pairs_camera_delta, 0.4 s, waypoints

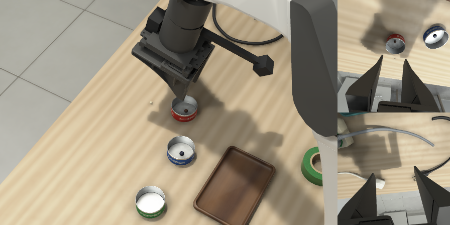R 235 -349 972, -4 60 80, -43 71 -56, 75. L 32 -43 804, -21 49 84, -48 70 -53, 41. Camera 691, 1 -60 -80

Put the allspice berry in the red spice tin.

R: position x=+0 y=+0 z=+0 | L: position x=+0 y=-32 z=-42 rotation rx=+0.5 ry=-0.3 rz=+0.2 grip=+34
